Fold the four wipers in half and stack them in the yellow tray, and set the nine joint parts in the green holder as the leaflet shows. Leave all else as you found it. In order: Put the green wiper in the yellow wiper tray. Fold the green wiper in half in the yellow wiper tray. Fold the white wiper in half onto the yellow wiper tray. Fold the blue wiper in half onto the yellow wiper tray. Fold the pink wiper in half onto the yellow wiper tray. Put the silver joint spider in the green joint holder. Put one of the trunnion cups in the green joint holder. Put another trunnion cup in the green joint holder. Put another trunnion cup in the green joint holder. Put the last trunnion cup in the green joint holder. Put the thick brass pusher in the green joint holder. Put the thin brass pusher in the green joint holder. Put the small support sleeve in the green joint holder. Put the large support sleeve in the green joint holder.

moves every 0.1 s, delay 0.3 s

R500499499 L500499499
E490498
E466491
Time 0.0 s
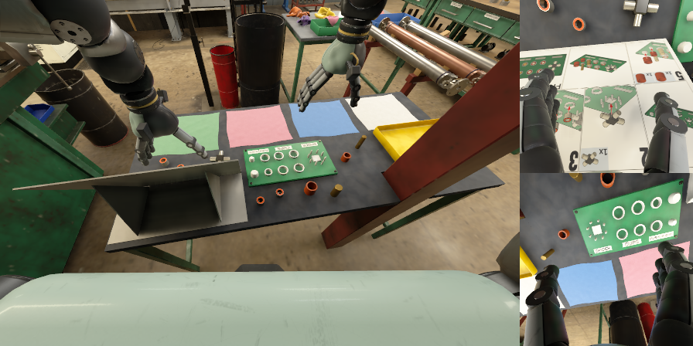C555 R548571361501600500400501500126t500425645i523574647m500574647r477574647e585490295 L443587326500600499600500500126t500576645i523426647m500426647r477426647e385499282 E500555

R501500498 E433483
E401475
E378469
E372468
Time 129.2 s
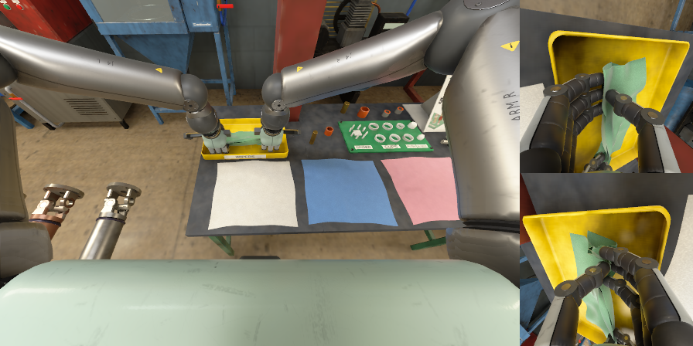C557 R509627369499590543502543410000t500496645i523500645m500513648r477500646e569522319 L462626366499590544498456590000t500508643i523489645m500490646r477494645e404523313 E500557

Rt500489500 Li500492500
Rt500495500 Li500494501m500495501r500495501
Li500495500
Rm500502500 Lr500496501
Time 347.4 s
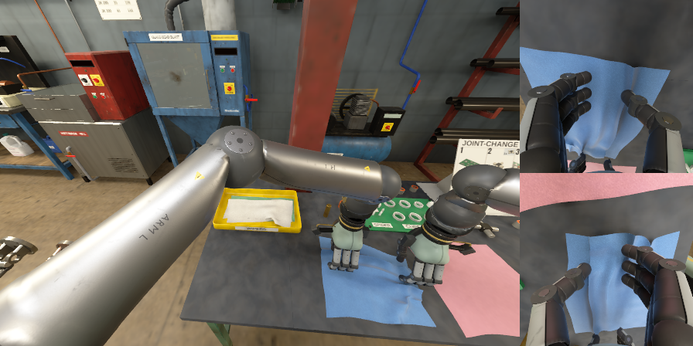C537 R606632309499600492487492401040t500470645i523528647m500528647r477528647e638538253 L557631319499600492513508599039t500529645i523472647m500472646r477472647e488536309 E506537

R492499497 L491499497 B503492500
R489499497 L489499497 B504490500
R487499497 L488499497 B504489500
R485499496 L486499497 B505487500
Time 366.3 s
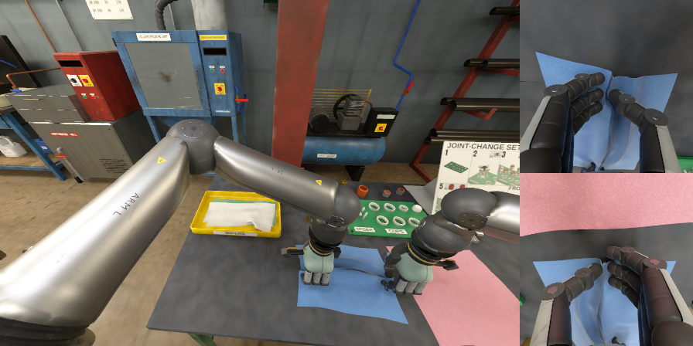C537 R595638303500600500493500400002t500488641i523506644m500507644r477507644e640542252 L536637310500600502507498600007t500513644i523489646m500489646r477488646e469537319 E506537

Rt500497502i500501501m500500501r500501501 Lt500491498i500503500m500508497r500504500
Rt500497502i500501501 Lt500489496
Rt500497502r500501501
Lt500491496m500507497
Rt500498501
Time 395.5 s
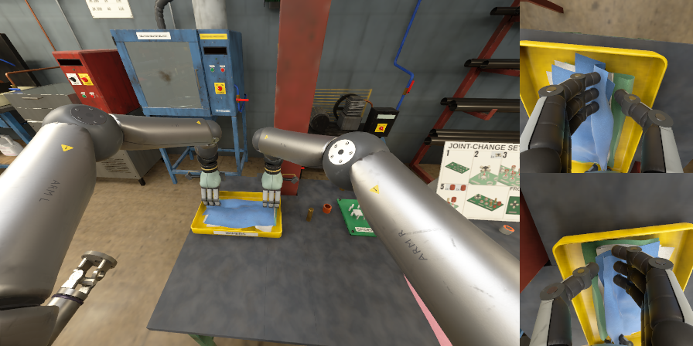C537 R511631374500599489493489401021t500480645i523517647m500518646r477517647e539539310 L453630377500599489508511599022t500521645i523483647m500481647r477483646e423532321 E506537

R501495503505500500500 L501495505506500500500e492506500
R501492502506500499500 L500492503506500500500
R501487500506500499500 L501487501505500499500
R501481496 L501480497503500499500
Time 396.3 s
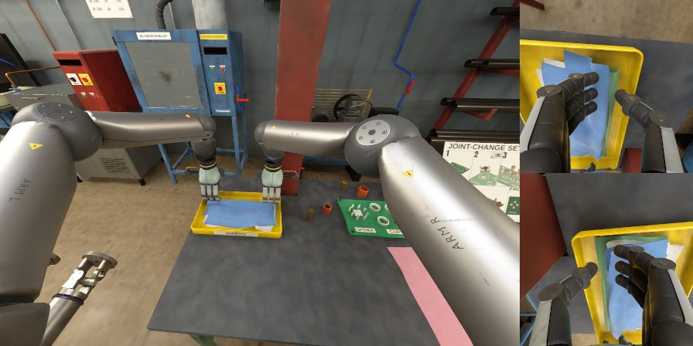C537 R511623376501600502493502400022t500479645i523519647m500519646r477519647e548530309 L453622380501600503508497600022t500521645i523481647m500481647r477481646e415528317 E506537

R500489475494500501500 L500488476494500500500
R500496484495500500500 L499495485
L500498494498500500500
hold
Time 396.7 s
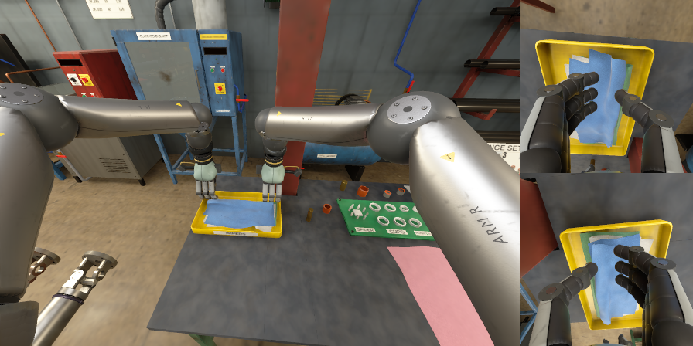C537 R511615367500600497493497400022t500479645i523519647m500519646r477519647e553523308 L452615371500600497508503600022t500520645i523481647m500481647r477481646e412522314 E506537

R501499499
R501498497 L501499497499500501500t500502500i500498500m500499500r500499500
R502497494501500500500e505503501 L498500492497500503500t500505500i500495500m500495500r500495500
R504496491 L495502486495501505500t500509500i500491500m500492500r500492500
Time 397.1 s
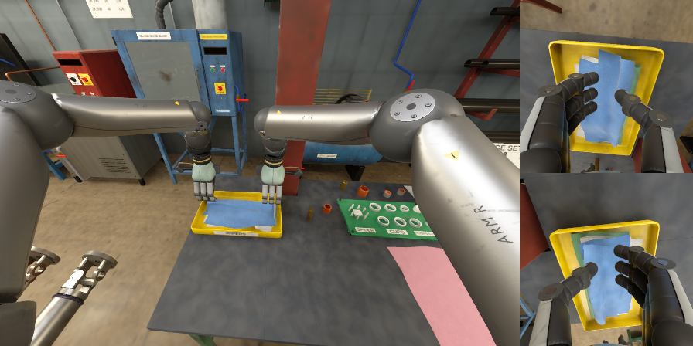C537 R511615365500600495492495400022t500479645i523519647m500519646r477519647e553523307 L452614369500600495508505600022t500520645i523481647m500481647r477481646e412522313 E506537

R507494485501500500500 L492504480491502508500t500511500i500489500m500490500r500489500
R508492480502500500500 L490506476488502511500t500512500i500488500m500489500r500488500e533492507
R510492478 L491508478487502512500t500512500i500488500m500488500r500488500e543493509
R511492476501500500500 L492507484488503512500t500512500i500488500m500488500r500488500e547500510
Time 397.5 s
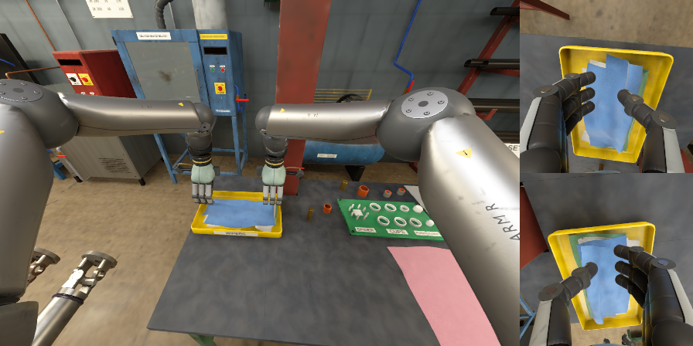C537 R512613362500600496492496400022t500479645i523519647m500519646r477519647e558522307 L449615364493599487508514599036t500527645i523474647m500474647r477474647e415521315 E506537

R512493474501500500500 L493509489489503510500t500513500i500488500m500488500r500488500e544508511
R512494473501500500500 L494509493490502508500t500513500i500488500m500488500r500488500e538516511
R513493472501500500500 L495510494491502507500t500513500i500488500m500488500r500488500e532522511
R513494473501500500500 L498510495494502504500t500512500i500490500m500489500r500490500e521520508
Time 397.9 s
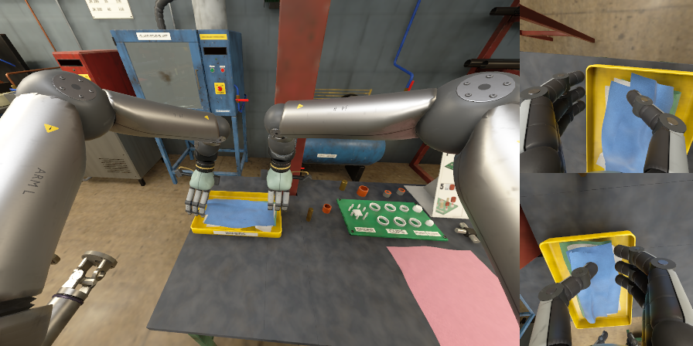C537 R516611352500600499492499400022t500479645i523519647m500519646r477519647e569517304 L444619357476592470508533594063t500540645i523460647m500460647r477460647e432520318 E506537

R513495474 L499511495497501503500r500493500e512517506
R511496477 L498512496499501502500
R509496482 L498510496
R507498488 L499506498499500500500
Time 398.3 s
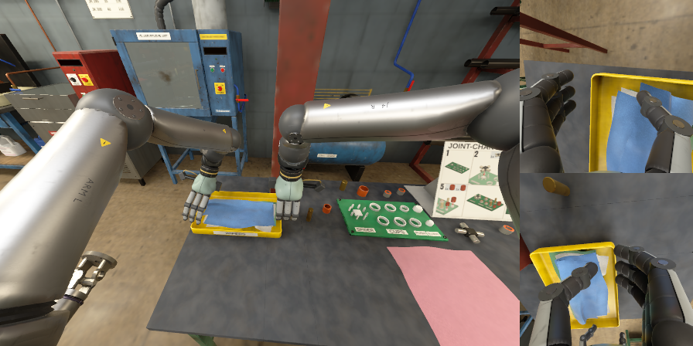C537 R522608341500600501492501400022t500479645i523519647m500519646r477519647e581514300 L443624355469587462507542590089t500554646i523448647m500447647r477448647e440527321 E506537

R504499493 L500503499
hold
hold
hold
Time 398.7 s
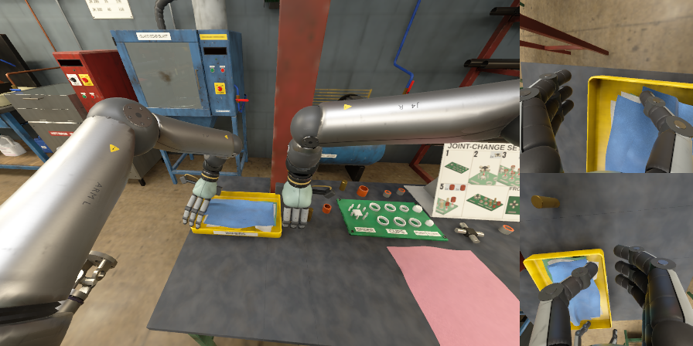C537 R525608336500600501492501400022t500479645i523519647m500519646r477519647e585514298 L443627355468586461507544590092t500555645i523447647m500446647r477446647e441529322 E506537

R500499499
hold
hold
L499499499
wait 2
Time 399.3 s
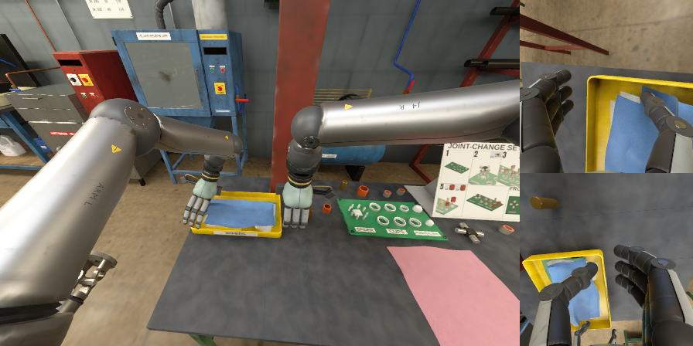C537 R525607335500600500492500400022t500479645i523519647m500519646r477519647e586514298 L443627355468586461507544590092t500556645i523447647m500446647r477446647e441530322 E506537

hold
L499503498
L498506499
L498507500
L499505500
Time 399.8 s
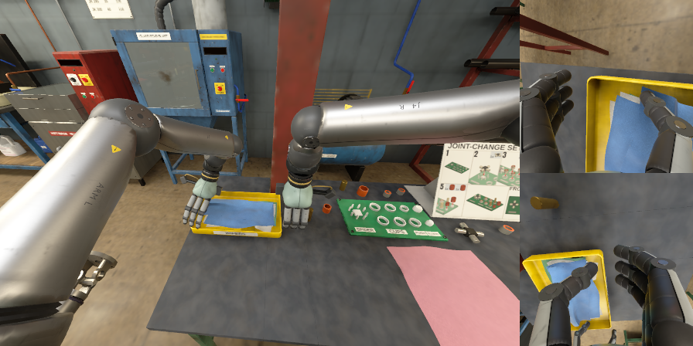C537 R525607335500600500492500400022t500479645i523519647m500519646r477519647e586514298 L442627355468586461507543590092t500556645i523447647m500446647r477446647e441530322 E506537

L500503497
L499502494
L499502491
L499502489t500500499
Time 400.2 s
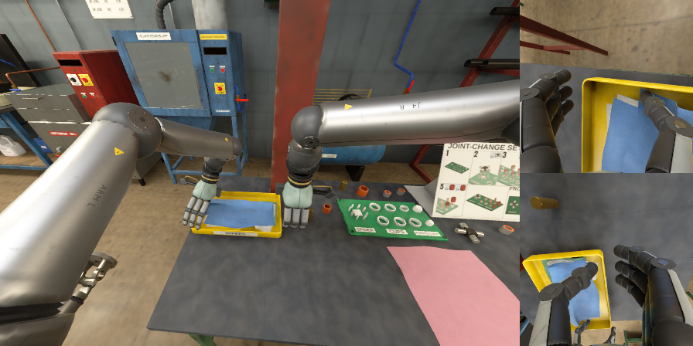C537 R525607335500600500492500400022t500479645i523519647m500519646r477519647e586514298 L442629356468586461507543590091t500555645i523447647m500446647r477446647e441531323 E506537

L499501487e498497499
L499501487e500496499
L499501488
L499501490
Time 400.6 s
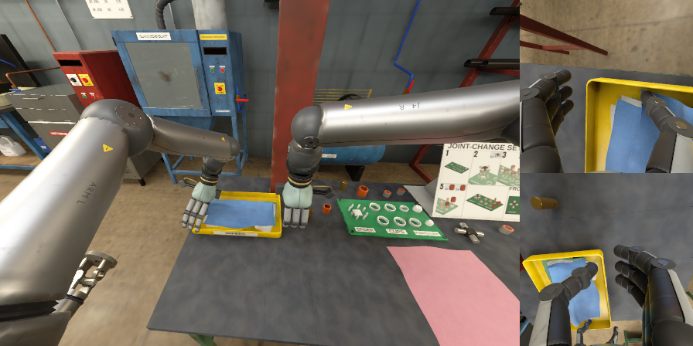C537 R525607335500600500492500400022t500479645i523519647m500519646r477519647e586514298 L441629352468587462507542590092t500556645i523447647m500446647r477446647e437529322 E506537

L499501493
Lt500499501
hold
hold
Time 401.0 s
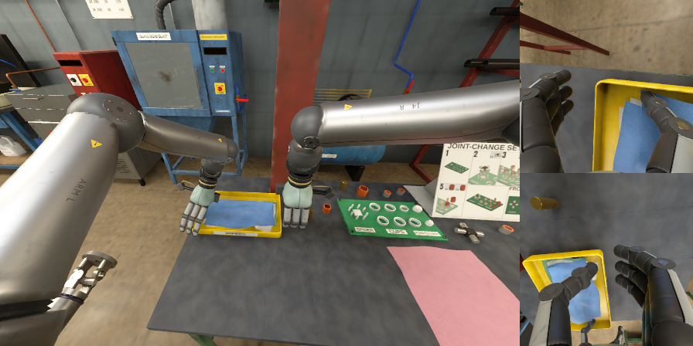C537 R525608336500600500492500400022t500479645i523519647m500519646r477519647e586514298 L441630349468587462507543590092t500556644i523447647m500446647r477446647e435527321 E506537

R500499499500501500500t500497500i500504500m500503500r500504500 L500493498t500495501i500503500m500502500r500503500e509496499
R500499498500503500500t500493500i500507500m500507500r500507500 L500484498t500492501i500506500m500506500r500506500
R500499498500506500500t500490500i500510500m500510500r500510500 L503475499502501498500t500489500i500509500m500509500r500510500
R499499497500508500500t500490500i500509500m500509500r500509500 L505472499506502495500t500490500i500511500m500511500r500511500
R496499496500509500500e495495499 L508474502509503492500i500511500m500511500r500512500
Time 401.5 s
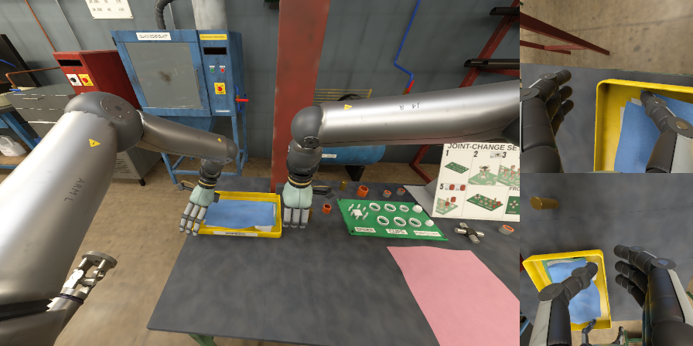C537 R525608335500600500492500400023t500479645i523519647m500520646r477519647e586514298 L441629349468586461507543590091t500555645i523447647m500446647r477447647e435526321 E506537

R495499495500510500500e492491498 L512477506510504490500t500495500i500512500m500511500r500512500
R494499496500511500500i500502500e493494499 L515481507511505489500t500495500i500511500m500511500r500511500
R495500496500511500500m500501500 L518484507511506489500t500494500i500505500m500505500r500505500
R495500496500511500500 L522486507509509490500t500492500i500504500m500505500r500504500
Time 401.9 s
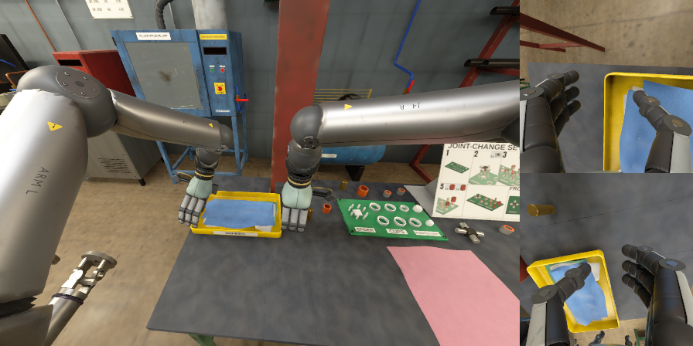C537 R524607335500600500479500402044t500468645i523530647m500530646r477530647e584512298 L444617350474592471514533593068t500544645i523460647m500459647r477460647e425514314 E506537

R495499495500511500500 L525487506507513492500t500496500
R495500495500510500500 L529489504506514493500t500495500
R496500495500510500500 L532490504505514492500t500499500
R496499496500510500500 L531492503505513493500t500495499i500503499m500503499r500503499
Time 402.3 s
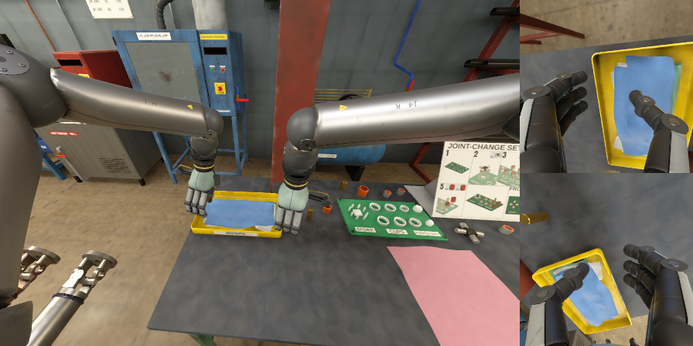C537 R521607333500600500463500407046t500467645i523531647m500531646r477531647e583512298 L453611354487598487530516594054t500538645i523468647m500467647r477468647e418510310 E506537

R495499496501509500500 L530494502505511493500t500498500i500501500m500501500r500501500
R496499496501507500500 L526496501504509495500i500501500m500501500
R498499497500505500500 L518498501502506496500t500498500i500499500m500499500r500499500
R499500498 L510498500501503498500
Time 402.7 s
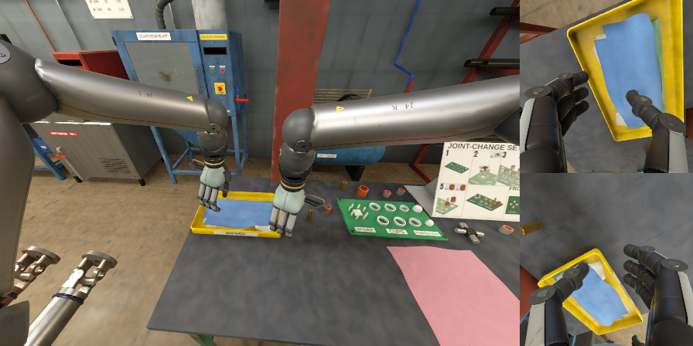C537 R519607332500600500449500414046t500467645i523531647m500531646r477531647e582513299 L466607356495600497549505587048t500535645i523470647m500469647r477470646e419509309 E506537

hold
R500499499
hold
hold
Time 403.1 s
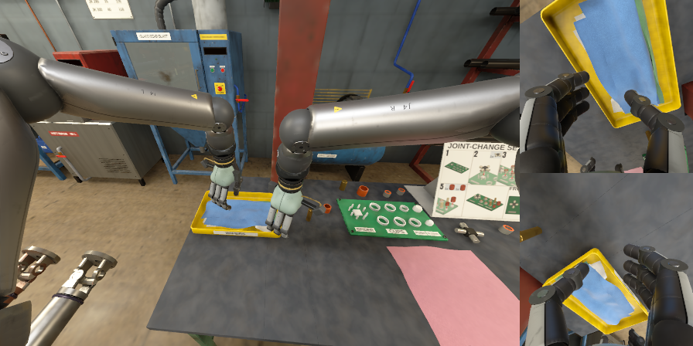C537 R518608331500600500444500417046t500467645i523531647m500531646r477531647e582513299 L473607356500600500556500583047t500533645i523469647m500469647r477469646e420509310 E506537

B501498494
B502495485
B503492474
B504489463
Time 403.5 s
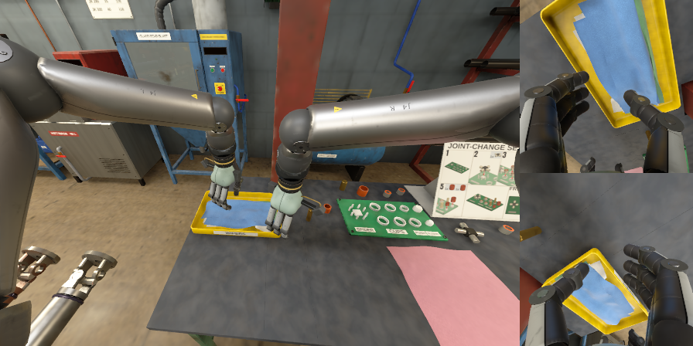C537 R518607331500600500444500417046t500467645i523531647m500531646r477531647e582513299 L473607356500600500556500583047t500533645i523469647m500469647r477469646e420509310 E506537

B506486453
B506483446
B507480439
B508478431
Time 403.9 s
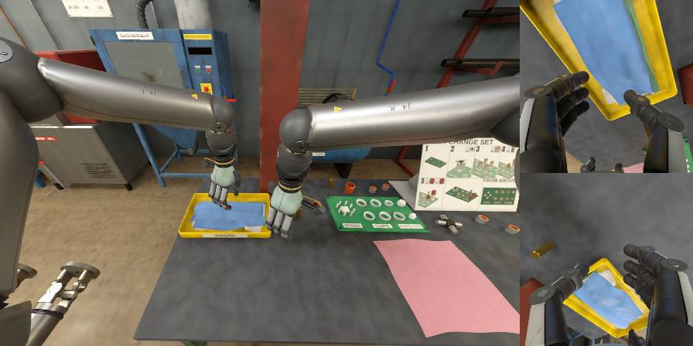C537 R518607331501600500444500417046t500467645i523531647m500531646r477531647e583513299 L473607357500600500556500583047t500533645i523469647m500469647r477469646e421509310 E506537

B508478428
B508476423
L501499498 B508476422
B508475420
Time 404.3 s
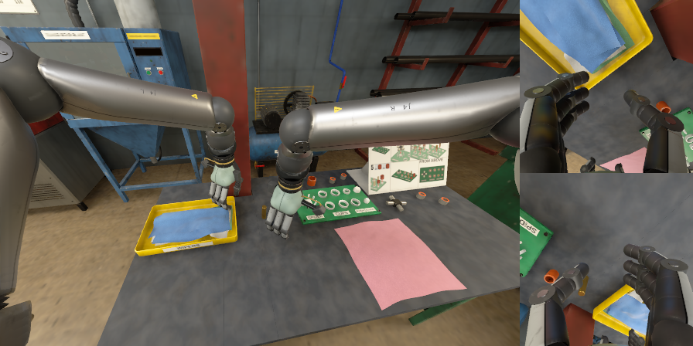C537 R518607331500600500444500417046t500467645i523531647m500531646r477531647e582513299 L473607356500600500556500583047t500533645i523469647m500469647r477469646e420509310 E506537

B508476423
B508476424
B507478429
B507480437
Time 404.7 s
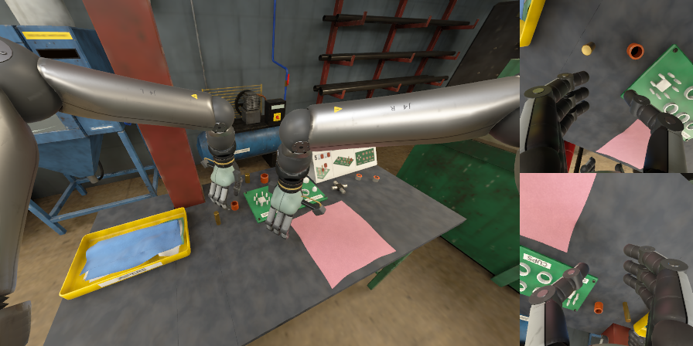C537 R518607331500600500444500417046t500467645i523531647m500531646r477531647e586513297 L473607356500600500556500583047t500533645i523469647m500469647r477469646e424509312 E506537

B506483444
B505485452
B505488461
B504491471
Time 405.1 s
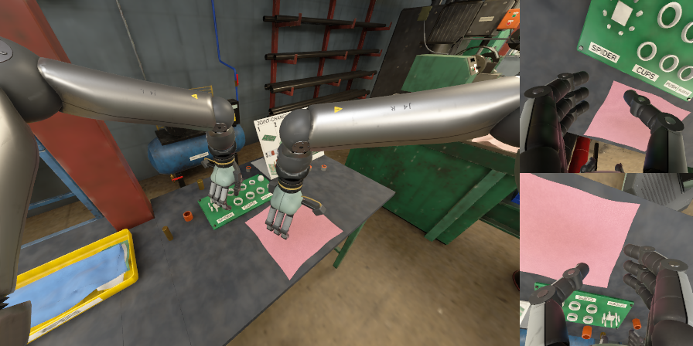C537 R518607331500600500444500417046t500467645i523531647m500531646r477531647e584513298 L473607356499600500556501583047t500533645i523469647m500469647r477469646e422509311 E506537

B502495483
B501498492
hold
hold
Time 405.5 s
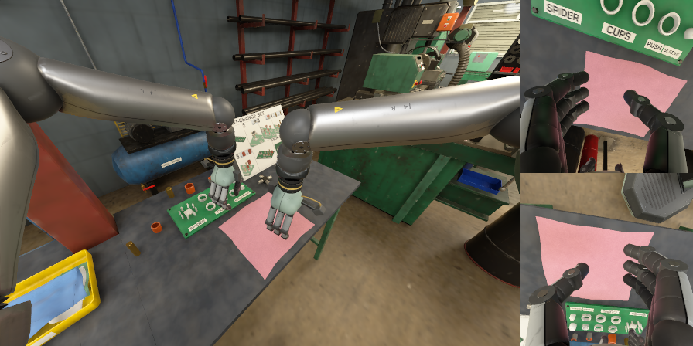C537 R518607331500600500444500417046t500467645i523531647m500531646r477531647e581513299 L473606356499600500556501583047t500533645i523469647m500469647r477469646e419509310 E506537

hold
hold
hold
hold
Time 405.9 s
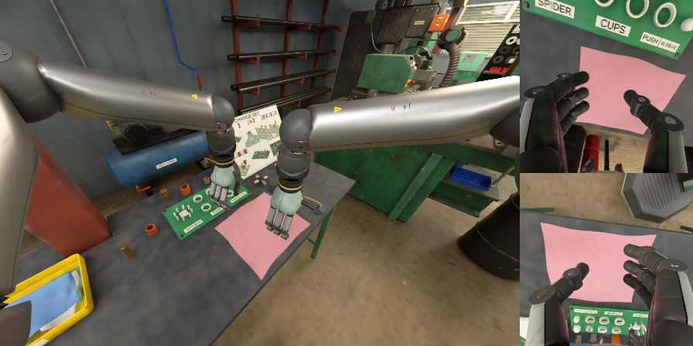C537 R518607331500600500444500417046t500467645i523531647m500531646r477531647e582513299 L473607356500600500556500583047t500533645i523469647m500469647r477469646e420509310 E506537

hold
R501503500499502501500 L503503504499502501500
R501507502498503501500 L506507510499503501500e515511511
R503513505498505502500 L509513516498505502500e521519516
